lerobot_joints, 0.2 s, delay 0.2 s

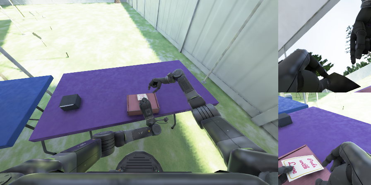R joints 51 16 -29 49 83 -77 -24, 564 -98 916, -40 49 -78, 75 66 3, 17, tips 15 24 124, 15 70 126, 6 43 74, -9 40 66, -21 39 60. L joints 31 -7 -83 57 -77 -98 113, 489 -36 895, 91 29 -29, -25 -17 -95, 0, tips 15 -43 124, 16 -53 125, 6 -45 63, -10 -43 56, -22 -42 51. Torso joints 364. Base. Head 0 49. Camera 73 -2 1453, 66 0 -75, 0 -100 0
{"right_j1.pos": 51.2, "right_j2.pos": 16.5, "right_j3.pos": -28.7, "right_j4.pos": 48.6, "right_j5.pos": 82.8, "right_j6.pos": -76.8, "right_j7.pos": -24.5, "right_grip.pos": 18, "right_thumb_x.pos": 14.7, "right_thumb_y.pos": 24.2, "right_thumb_z.pos": 124.1, "right_index_x.pos": 15.0, "right_index_y.pos": 69.6, "right_index_z.pos": 125.9, "right_middle_x.pos": 6.5, "right_middle_y.pos": 43.4, "right_middle_z.pos": 74.2, "right_ring_x.pos": -9.5, "right_ring_y.pos": 39.8, "right_ring_z.pos": 66.1, "right_little_x.pos": -21.4, "right_little_y.pos": 39.3, "right_little_z.pos": 59.7, "left_j1.pos": 30.9, "left_j2.pos": -6.6, "left_j3.pos": -83.4, "left_j4.pos": 57.2, "left_j5.pos": -76.8, "left_j6.pos": -98.1, "left_j7.pos": 112.7, "left_grip.pos": 0, "left_thumb_x.pos": 14.8, "left_thumb_y.pos": -42.7, "left_thumb_z.pos": 123.6, "left_index_x.pos": 16.4, "left_index_y.pos": -53.2, "left_index_z.pos": 125.2, "left_middle_x.pos": 6.4, "left_middle_y.pos": -45.3, "left_middle_z.pos": 63.1, "left_ring_x.pos": -10.1, "left_ring_y.pos": -43.2, "left_ring_z.pos": 56.2, "left_little_x.pos": -22.0, "left_little_y.pos": -41.7, "left_little_z.pos": 50.5, "t1.pos": 363.9, "forward.pos": 0.0, "left.pos": 0.0, "turn_left.pos": 0.0, "pan.pos": 0.0, "tilt.pos": 48.6}

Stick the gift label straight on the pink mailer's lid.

{"right_j1.pos": 48.0, "right_j2.pos": 15.4, "right_j3.pos": -29.0, "right_j4.pos": 49.5, "right_j5.pos": 82.0, "right_j6.pos": -74.1, "right_j7.pos": -25.5, "right_grip.pos": 18, "right_thumb_x.pos": 15.1, "right_thumb_y.pos": 24.4, "right_thumb_z.pos": 124.3, "right_index_x.pos": 14.8, "right_index_y.pos": 69.7, "right_index_z.pos": 125.9, "right_middle_x.pos": 6.4, "right_middle_y.pos": 43.4, "right_middle_z.pos": 75.1, "right_ring_x.pos": -9.5, "right_ring_y.pos": 39.8, "right_ring_z.pos": 66.2, "right_little_x.pos": -21.3, "right_little_y.pos": 39.4, "right_little_z.pos": 59.7, "left_j1.pos": 29.6, "left_j2.pos": -4.5, "left_j3.pos": -81.8, "left_j4.pos": 65.8, "left_j5.pos": -64.9, "left_j6.pos": -94.4, "left_j7.pos": 104.4, "left_grip.pos": 0, "left_thumb_x.pos": 15.7, "left_thumb_y.pos": -50.7, "left_thumb_z.pos": 120.7, "left_index_x.pos": 18.1, "left_index_y.pos": -43.2, "left_index_z.pos": 120.8, "left_middle_x.pos": 6.4, "left_middle_y.pos": -45.3, "left_middle_z.pos": 63.0, "left_ring_x.pos": -10.4, "left_ring_y.pos": -42.6, "left_ring_z.pos": 56.1, "left_little_x.pos": -21.6, "left_little_y.pos": -41.7, "left_little_z.pos": 50.5, "t1.pos": 363.5, "forward.pos": 0.1, "left.pos": -0.2, "turn_left.pos": 0.0, "pan.pos": 0.0, "tilt.pos": 48.6}
